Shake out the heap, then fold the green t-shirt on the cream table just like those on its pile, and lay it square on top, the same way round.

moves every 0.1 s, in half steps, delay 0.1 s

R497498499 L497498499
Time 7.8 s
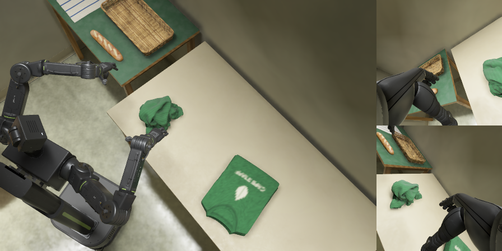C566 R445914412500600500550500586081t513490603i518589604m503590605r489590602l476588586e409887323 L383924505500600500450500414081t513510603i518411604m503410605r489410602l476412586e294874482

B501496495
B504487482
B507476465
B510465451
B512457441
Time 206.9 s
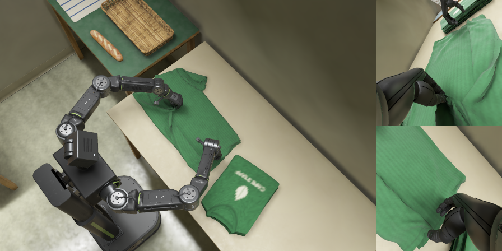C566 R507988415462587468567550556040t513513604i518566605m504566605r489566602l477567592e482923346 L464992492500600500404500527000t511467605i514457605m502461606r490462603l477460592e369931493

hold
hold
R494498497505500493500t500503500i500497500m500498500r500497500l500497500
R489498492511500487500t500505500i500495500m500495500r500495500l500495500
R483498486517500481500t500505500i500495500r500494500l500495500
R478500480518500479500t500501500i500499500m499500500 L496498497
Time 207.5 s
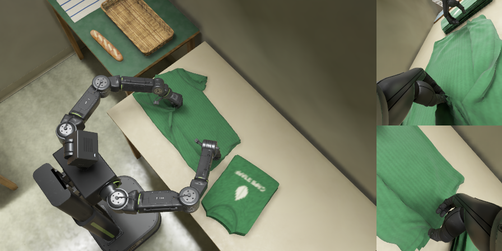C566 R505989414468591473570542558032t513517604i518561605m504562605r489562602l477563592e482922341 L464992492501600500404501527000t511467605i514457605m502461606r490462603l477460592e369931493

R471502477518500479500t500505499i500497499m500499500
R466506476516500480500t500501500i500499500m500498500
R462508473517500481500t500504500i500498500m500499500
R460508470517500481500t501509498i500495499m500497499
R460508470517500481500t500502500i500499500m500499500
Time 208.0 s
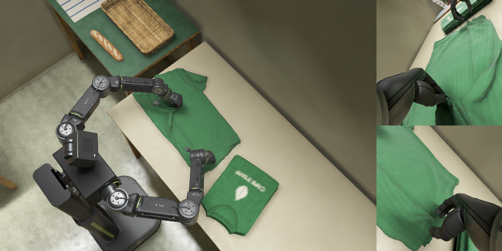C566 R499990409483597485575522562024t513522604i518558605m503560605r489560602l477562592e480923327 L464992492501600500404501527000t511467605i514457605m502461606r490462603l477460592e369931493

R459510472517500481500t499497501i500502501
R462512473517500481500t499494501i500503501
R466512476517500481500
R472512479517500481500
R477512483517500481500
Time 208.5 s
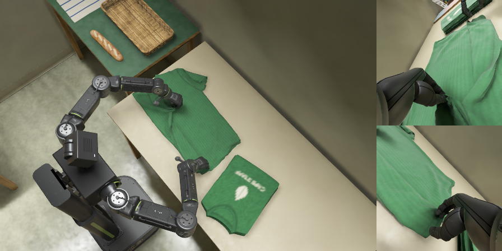C566 R492993404498600498577502564028t512519604i518560605m504559605r489560602l477562592e477926316 L464992492501600500404501527000t511467605i514457605m502461606r490462603l477460592e369931493

R482516489514500483500e493510483
R486520492509500488500
R489526497507500492500
R491530496507500492500
R493530495507500492500
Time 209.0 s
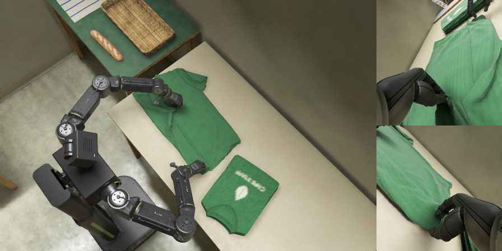C566 R490998402508599506577490563028t512519604i518560605m504559605r489560602l477562592e476929314 L464992492500600500404501527000t511467605i514457605m502461606r490462603l477460592e369931493

R493528495507500492500
R494522497506500494500
R495516498506500494500
R495508498504500495500
hold
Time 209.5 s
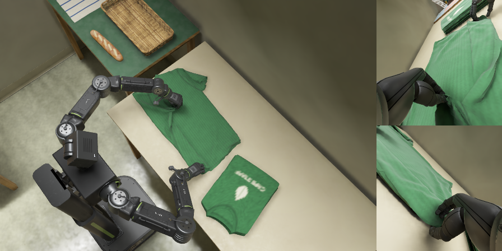C566 R489999402513599511576483563028t512519604i518560605m504559605r489560602l477562592e475933313 L464992492501600500404501527000t511467605i514457605m502461606r490462603l477460592e369931493

R497500499
Rt500503500i500497500m500498500r500496500l500497500
Rt500505500i500494500m500496500r500494500l500495500
Rm500496500r500494500l500495500
Rt500504500i500494500m500496500r500494500l500495500
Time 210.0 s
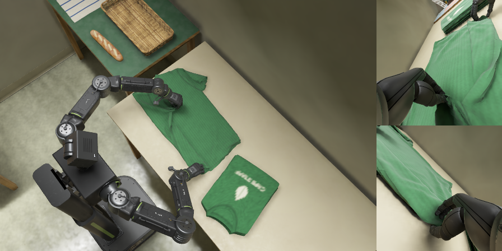C566 R489999402513598511576483563020t513523604i518555606m504556605r489555602l477558592e475933313 L464992492500600500404501527000t511467605i514457605m502461606r490462603l477460592e369931493

Rt500503500i500494500m500496500r500494500l500495500
Rt500503500i500494500m500496500r500494500l500495500
Rt500504500i500494499m500495500r500494500l500495500
Rt500504500i500494499m500495500r500494500l500495500
Rt500504500i500494500m500495500r500494499l500495500
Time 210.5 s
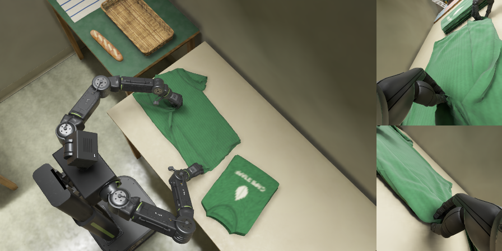C566 R489999402513598511576483563008t513528604i518546605m504550605r489546603l476550592e475933313 L464992492501600500404501527000t511467605i514457605m502461606r490462603l477460592e369931493

Rt500504500m500495500r500494499l500495500
Rt500504500i500495499m500495500r500494500l500495500
Rt500505500i500494498m500495500l501495500
Rt500506500m500495500l501495500
Rt500507500m500494500
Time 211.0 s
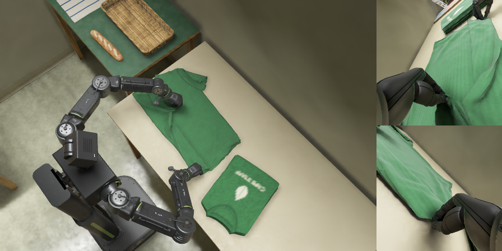C566 R489999402513598511576483563000t512530605i518542605m503544606r489538603l477542592e475933313 L464992492501600500404501527000t511467605i514457605m502461606r490462603l477460592e369931493

Rt501505499i499499500m500498499
Rt502513496i499494498m500496498l500499500
Rt502520493i498489496m500494497
Rt503523491i498487495m501493497
hold
Rm501493496
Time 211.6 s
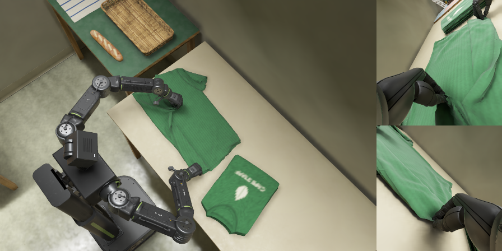C566 R489999402513598511576483563000t512533605i519540605m504542606r489538602l477540592e475933313 L464992492501600500404501527000t511467605i514457605m502461606r490462603l477460592e369931493

Rt503523491m500492496
hold
hold
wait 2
R498496501497500504500t504519492i497492496m502495497r500503500l499502500
R498494501496500505500t503506497i498503500m501505499r500507500l498510501
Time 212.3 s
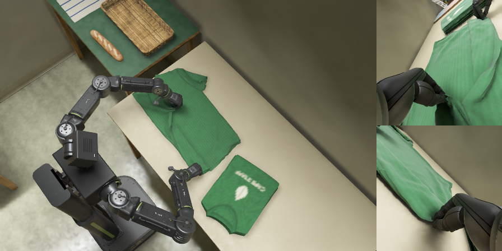C566 R489999402513599511576483563000t511534605i519540605m503542606r489538602l477540592e475933313 L464992492501600500404501527000t511467605i514457605m502461606r490462603l477460592e369931493

R497492502493500508500t502490499i499516501m501513500r500517500l499519501
R496492500493500508500t502484500i500518501m500514500r500520500l501519500
R497490502493500508500t502482500i500518499m500515499l502512499
R497488502493500508500t500490500i500509499m500508499r500508500l501506499
R497490502493500508500t500497500i500503500r500503500
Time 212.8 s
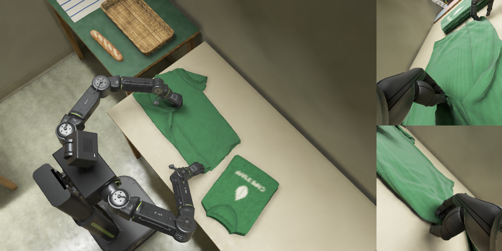C566 R488999402506600506577491564030t513518604i518561605m503560605r489560602l477561592e476931314 L464992492501600500404501527000t511467605i514457605m502461606r490462603l477460592e369931493

R496490500493500508500
R496490500491500509500i500499500
R497492502493500508500
R497494502
R497496502497500502500
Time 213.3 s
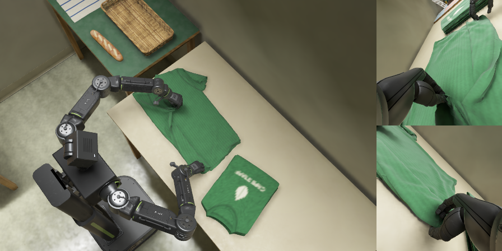C566 R488999402500600501577499564030t513518605i518561605m503561605r489561602l476563592e477929316 L464992492501600500404501527000t511467605i514457605m502461606r490462603l477460592e369931493

R497498499
hold
hold
R500504500
R501510502
R502516503
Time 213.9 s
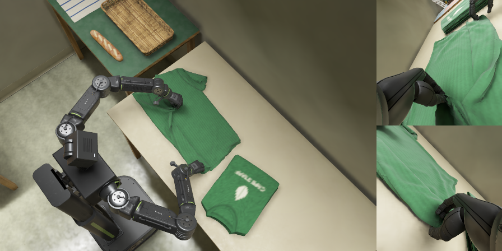C566 R488999402500600500577500564030t513518605i518561605m503561605r489561602l476563592e477929316 L464992492501600500404501527000t511467605i514457605m502461606r490462603l477460592e369931493

R502518503
R502516503
R504514503
R501510502
hold
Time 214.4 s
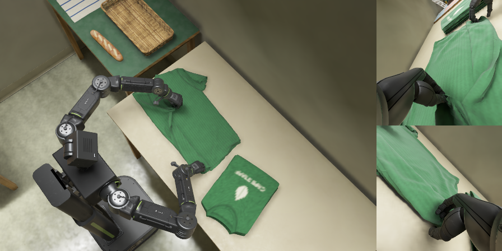C566 R489999403500600500577500564029t513518605i518559605m503560605r489561602l476563592e477931318 L463992492501600500404501527000t511467605i514457605m502461606r490462603l477460592e369931493

hold
R499506498i500502501m500502501
Ri499503501
Rt500503500i500500501m500499501r500497500l500497500
Rt500506500i500497501m500497501r500495500l500495500
Ri500496501m500496501r500495500
Rt500505500i500495500m500496500r500495500l501494500
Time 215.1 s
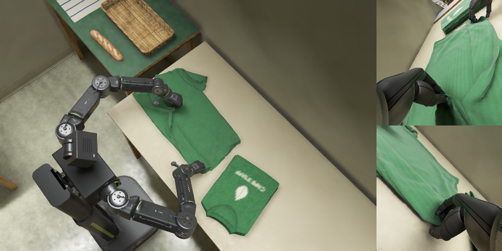C566 R489999404501600500577499564023t513522605i518557605m503557605r489557602l476559592e477931318 L463992492501600500404501527000t511467605i514457605m502461606r490462603l477460592e370931493

Rt500505500i500494500m500495500r500495500l501494500
Rt500505500i500494500m500495500r500495500l500494500
Rt500505500i500494500m500496500r500495500l500495500
Rt500505500i500494500m500495501r500494500l500494500
Rt500505499i500493499m500495500r500494500l500494500
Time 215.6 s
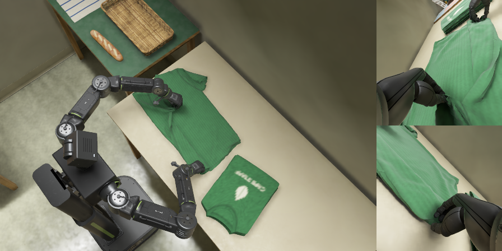C566 R489999404501600500577499564009t513528605i518550606m503551605r489550602l477551592e477931318 L463992492501600500404501527000t511467605i514457605m502461606r490462603l477460592e370931493

Rt500506500i500493500m500495500r500494500l500494500
Ri500494500m500494500r500494500l500494500
Rt500505500i500495499r500494500l500494500
Rt500507499i500499499m500494500r501495500
Rt500506499m500494499
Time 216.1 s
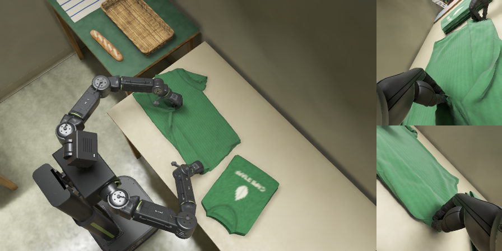C566 R489999403501600500577499564000t513532606i518543606m503544606r489540603l476541592e477931318 L463992492501600500404501527000t511467605i514457605m502461606r490462603l477460592e370931493

Rt500509497i499494498m500498499
Rt501517494i499490496m501497497
Rt502523491i499487495m501495497
Rt502524490i498486494
Ri497488495
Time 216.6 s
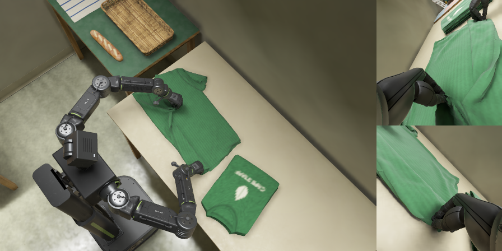C566 R489999403500600500577500564000t513535605i520536603m504543606r490538602l476540592e477931318 L463992492501600500404501527000t511467605i514457605m502461606r490462603l477460592e369931493

Rt502521491i497495497
Ri498494497
R496504497
hold
Ri501493497
R496504497
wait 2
R496504497
hold
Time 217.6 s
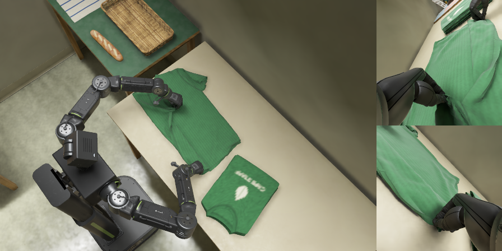C566 R489999403500600500577500564000t510536604i515537603m503543606r490538602l476540592e477931318 L464992492501600500404501527000t511467605i514457605m502461606r490462603l477460592e369931493

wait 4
R496500497
R498496497
R498486497e502488499
R500476496
R501468497
R501464497
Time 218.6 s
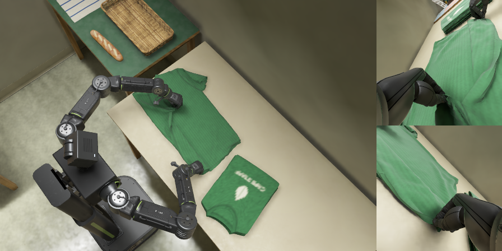C566 R489999403500600500577500564000t510536604i515537603m503544606r490538602l476540592e477929317 L464992492500600500404501527000t511467605i514457605m502461606r490462603l477460592e369931493

R501462497
R501462497
R503462501
R505462502
R509460504
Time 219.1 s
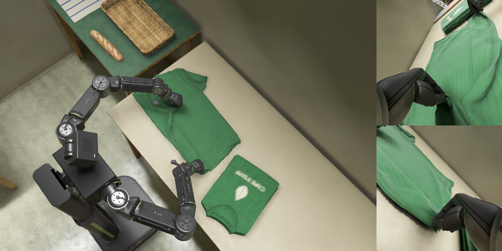C566 R490992402500600500577500564000t510536604i515537603m503544606r490538602l476540592e477926315 L464992492500600500404501527000t511467605i514457605m502461606r490462603l477460592e369931493

R512456505
R513458507
R512460509
R509468509
R506476506
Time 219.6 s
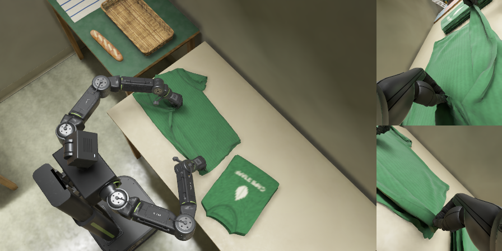C566 R493983404500600500577500564000t510536604i515537603m503544606r490538602l476540592e477923315 L464992492500600500404501527000t511467605i514457605m502461606r490462603l477460592e369931493

hold
R500494500
hold
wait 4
R501500502497500504500 L497500499501498502500
R506500506495500507500 L499502498502496503500
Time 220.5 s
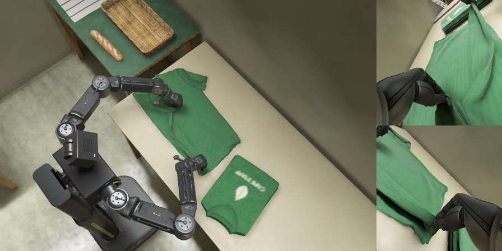C566 R493982404500600500577500564000t510536604i515537603m503544606r490538602l476540592e477922315 L464992492500600500404501527000t511467605i514457605m502461606r490462603l477460592e369931493

R513500511491500509500e510490526 L500502500501494506500
R519502514491500509500e511490533 L500504500501494506500
R524502519491500509500e513490539 L500506500501494506500
R526504522491500509500 L498508501503494505500
R527502524491500509500 L498506501503494505500
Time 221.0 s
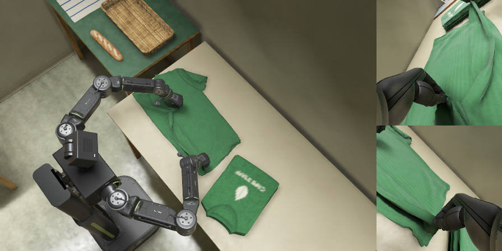C566 R497983407492600494577510563000t510536604i515537603m503544606r490538602l476540592e479921321 L464993492496600501403496523000t511467605i514457605m502461606r490462603l477460592e372930492

R527504524491500509500 L498508501501494506500
R526506522491500509500 L499508498501494506500
R525508520491500509500 L499508498500494504500
R522510520491500509500 L500506500500496504500
R520514519491500509500 L500506500501496506500
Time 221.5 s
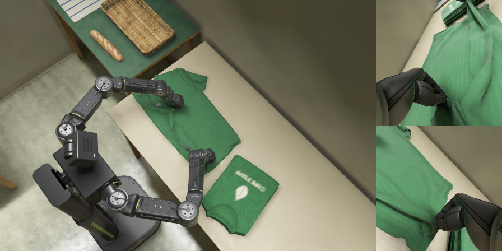C566 R503984412484598487575520563000t510536604i515537603m503544606r490538602l476540592e481921330 L464995492492600501402492518000t511467605i514457605m502461606r490462603l477460592e374930491

R520520519491500509500 L500506500501496506500
R519526517491500509500 L500506500501494506500
R519530517492500511500 L498506501501494506500
R519532517491500509500 L499506503501496506500
R519534517491500509500 L499506503501496506500
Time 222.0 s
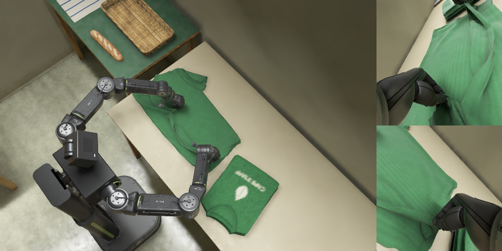C566 R508990416476595480573531561000t509537604i515537603m503544606r490538602l476540592e482923340 L464997493487599502402487514000t511467605i514457605m502461606r490462603l477460592e376930489

R518534515491500509500 L500506500501496506500
R516530512491500509500 L498504501501494506500
R513528511491500509500 L498502501501496506500
R509520509491500509500 L500502500501496506500
R504514507491500509500t505519492 L500500500501496506500
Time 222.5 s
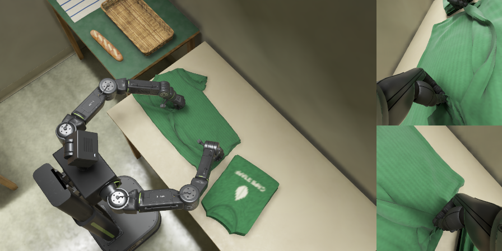C566 R512997419468591474570541558000t509537604i515537603m503544606r490538602l476540592e481928350 L465998493482598502402482511000t511467605i514457605m502461606r490462603l477460592e379930488

L497500499
L497498499501498502500
hold
R497498499
hold
hold
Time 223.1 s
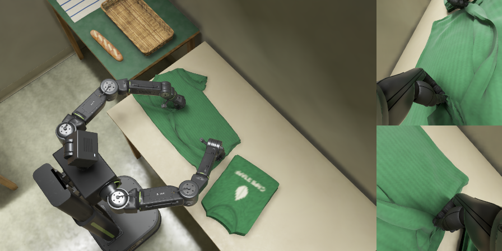C566 R512998420465589471569545557000t509537604i515537603m503544606r490538602l476540592e481928352 L465998493479598502403479509000t511467605i514457605m502461606r490462603l477460592e380930487

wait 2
R501496497
R502494495 L496496500
R505492493 L497496502
R507490492e501490506 L495494503
R510490490e501490506 L496492505
R509490488e501494502 L496492505
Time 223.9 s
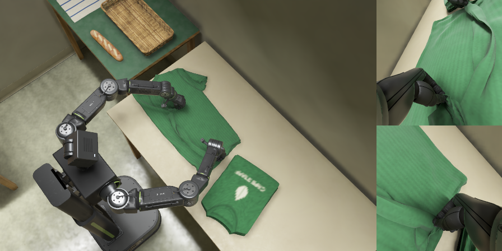C566 R514997418465589471569545557000t509537604i515537603m503544606r490538602l476540592e481927352 L464998494479598502403479509000t511467605i514457605m502461606r490462603l477460592e380930487

R509490488 L496494505
R509492488 L495496503
R508498489
R506502490 L496500500
R504508491 L496504500
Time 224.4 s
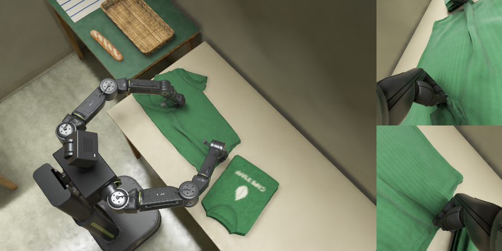C566 R516996416465589471569545557000t509537604i515537603m503544606r490538602l476540592e481927350 L464997495479598502403479509000t511467605i514457605m502461606r490462603l477460592e379929488

R503512494 L496508500
R502512495 L497508502
R500510496 L496506500
hold
hold
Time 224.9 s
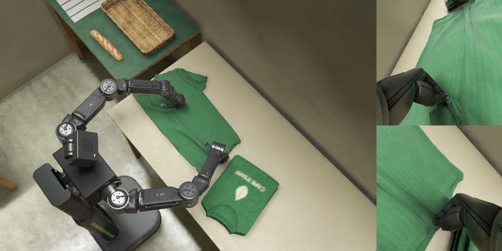C566 R517999415465589471569545557000t509537604i515537603m503544606r490538602l476540592e481928350 L464999495479598502403479509000t511467605i514457605m502461606r490462603l477460592e379930488

hold
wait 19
Rt505516493i501494497m501494497r499502500l500502500 Lt503481493i502511496m502504497r500499500l499499500
Rt504504498i502504501m500502499r499510501l499508501 Lt502493497i503502499m501496499r499493500l498493501
Rt503490500i502516502m500511499r499517500l499515500 Lt502507499i502489500m500486499r499485500l499486501
Rt504485500i501520502m500512499r499516500l500515500 Lt501512499i501486500m500484499r499483500l500485500
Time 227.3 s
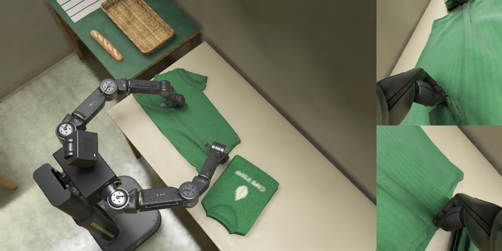C566 R517999415465589471569545557000t509537604i516538604m503548607r489544603l476545593e481928350 L464999495479598502403479509000t512467605i517457606m503458606r489458602l476456592e379930488

Rt505482501i501516502m501510499r501510499 Lt501514500i501486499m501486500r501488500
Rt501490500i500510500m500505499r501505500l501506499 Lt500508500m501493500r501493500l501495499
Rt500497500i500506500m500501500l501504499 Ll501496499
Ri500505500m500499500 Li500499500
R498492501t500496500i500508500m500503500r500505500l500506500 L497492499t500504500i500496500m500496500r500495500l500493500
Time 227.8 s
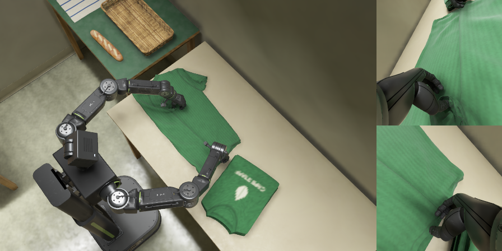C566 R517999415465589471569545557025t513520604i517558605m503559605r490557603l477559592e481928350 L464999495479598502403479509024t513479604i518442605m503442605r490442602l477442592e379930488

R502484503t500493500i500511499m500507499r500508500l500507500 L499484498t500507500i500493500m500493500r500493500l500492500
R506474506i500510499m500507500l500506500 L502472499
R509468509m500503500 L503466498e508482498
R510466510i500501500 L506462499e511480496
R508468509i500498501 L505464497e511480496
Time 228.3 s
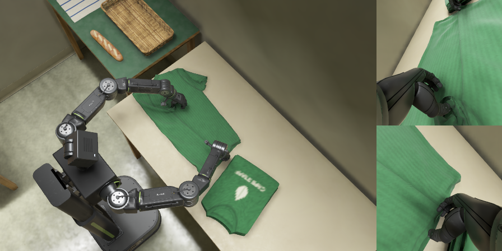C566 R519995416465589471569545557041t513514604i518569604m503565605r490565603l477566592e481927352 L464994495480598502403479509038t513486604i518435605m503435605r490435603l477434591e379927488

R506474506 L503472498
Ri500497501
R500494500
Ri500497500
hold
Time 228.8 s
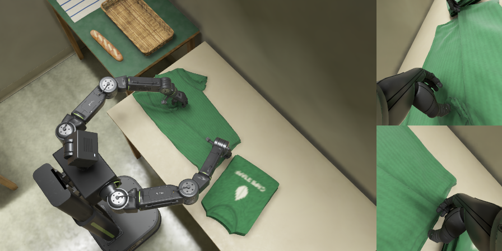C566 R520991417465589471569545557039t513514604i518566606m503565605r490565603l477567592e481925353 L465990495479598502403479509038t513486604i518435605m503435605r490435603l477434591e380925488

hold
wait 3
R492488498505500493500t500499500i500501500m500501500r500501500l500501500 L489488504501490497500t500501500i500499500m500499500r500499500l500499500
R484476495511500487500 L480478509502480492500
R476464493515500482500 L468468513503474489500
R473458492517500481500 L463462516502472487500
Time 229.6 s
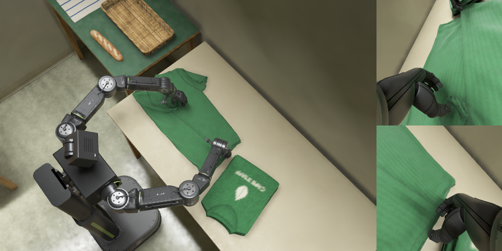C566 R519989417470592475571539559040t513513604i518565605m503566605r490566603l477567592e482923347 L464988496482598501402482502040t513487604i518434605m503434605r489434603l477433591e375922491

R470454492517500481500 L460456518500472488500
R468452493517500481500 L459456521500472488500
R468452493517500481500e497476449 L459454521500472488500
R467450491517500481500 L458452519501472490500
R467452491515500482500 L458454519501472490500
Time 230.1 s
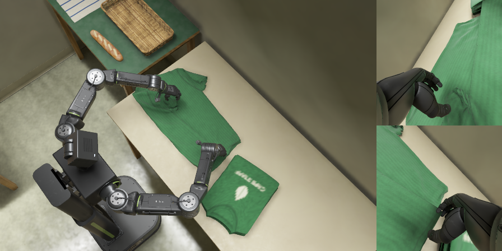C566 R513979416485598487575520563040t513513604i518565605m503566605r490566603l477567592e482918334 L456979500491600500402491480040t513487604i518434605m503434605r489434602l477433591e362915496

R470454492515500482500 L461458517501472490500
R476462493515500482500 L466464517500472488500
R478468494515500482500 L473470513501474490500
R484480495511500487500 L482480508501482493500
R492490498
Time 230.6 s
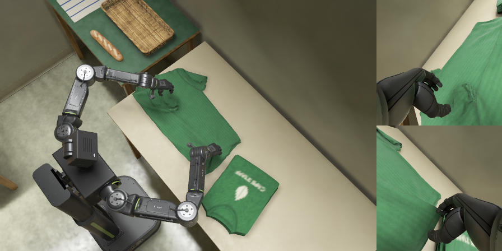C566 R508971415499600499577502564040t513513604i518565605m503566605r490566603l477567592e480917325 L449971504499600500408499460040t513487604i518434605m503434605r489434602l477433591e353911499

hold
hold
hold
hold
hold
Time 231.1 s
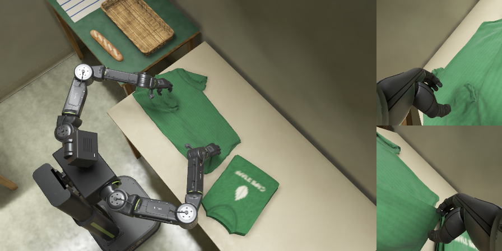C566 R508970415500600500577500564040t513513604i518565605m503566605r490566603l477567592e480917325 L448970505500600500409500458040t513487604i518434605m503434605r489434602l477433591e352911499

R493500492502504499500
R488502486502508499500
R479506475503510496500
R472510466503510496500
R468514459503512496500
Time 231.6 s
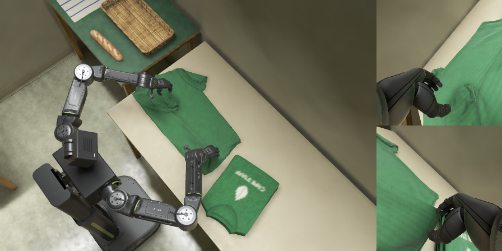C566 R505971411502600501580497560040t513513604i518565605m503566605r490566603l477567592e479918321 L448970505500600500409500458040t513487604i518434605m503434605r489434602l477433591e352911499

R464516456503512496500
R465516458501512497500
R468518463501510497500
R473518469501510497500
R476518474501508497500
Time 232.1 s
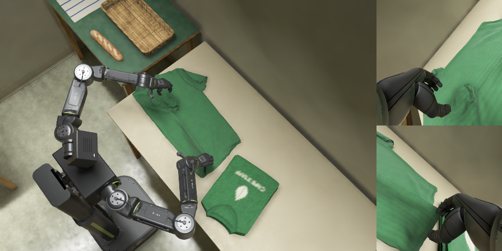C566 R498975403505600503585494553040t513513604i518565605m503566605r490566603l477567592e476920314 L448970505500600500409500458040t513487604i518434605m503434605r489434602l477433591e352911499

R478520478503508496500
R482520480503508496500
R485520485503508496500
R490518490501508497500e501502502 Le502502499
R498518497501508497500e505500509 Le503494498
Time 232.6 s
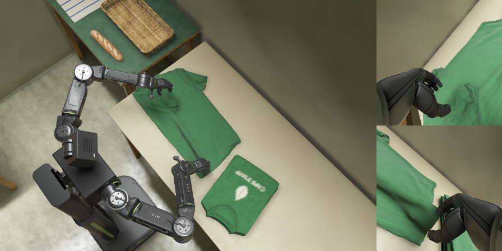C566 R495980399508600504588491547040t513513604i518565605m503566605r490566603l477567592e475922311 L448970504500600500409500458040t513487604i518434605m503434605r489434602l477433591e352911499

R506516503503510496500
R516514512503510496500
R523514517502512495500
R529512523502512495500
R531512526503512494500
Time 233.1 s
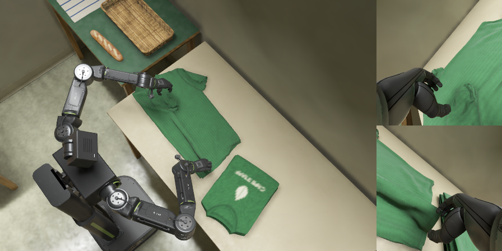C566 R499983402511599504591488540040t513513604i518565605m503566605r490566603l477567592e477923316 L448970505500600500409500458040t513487604i518434605m503434605r489434602l477433591e353910498

R531514526503510494500
R530516525503510494500
R526522522502510495500
R523528521502508495500
R522534522502508495500
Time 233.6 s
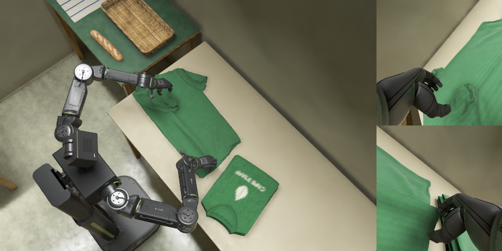C566 R506988407515599505593484532040t512513604i518565605m503566605r490566603l477567592e480926324 L448970505500600500409500458040t513487604i518434605m503434605r489434602l477433591e353910498

R522538522502506495500
R519540522503506496500e505518538
R517540518503508496500e504516537
R512536514502508495500
R508530509502506495500
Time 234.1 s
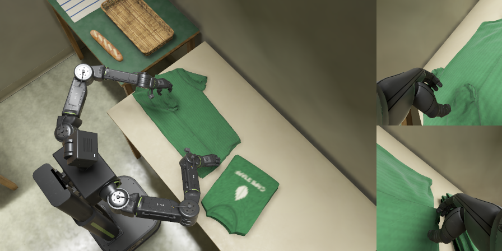C566 R511997412519598505594481527040t512513604i518565605m503566605r490566603l477567592e481930332 L448970505500600500409500458040t513487604i518434605m503434605r489434602l477433591e353910498

R503524505
R500518500
R499514498
R499512498
R499508498
